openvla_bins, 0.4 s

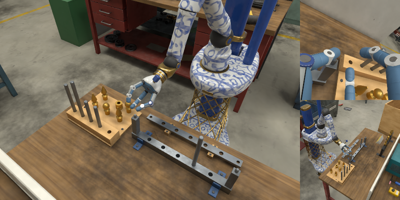R -65 19 851, -64 72 -27, -73 -48 48, 39, tips 0 -28 147, 24 14 147, -24 14 146. Base. Camera 777, 0 -72 -69

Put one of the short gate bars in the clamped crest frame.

62 122 155 125 152 157 71 128 128 128 128 128 128 128 128 128 128 128 128
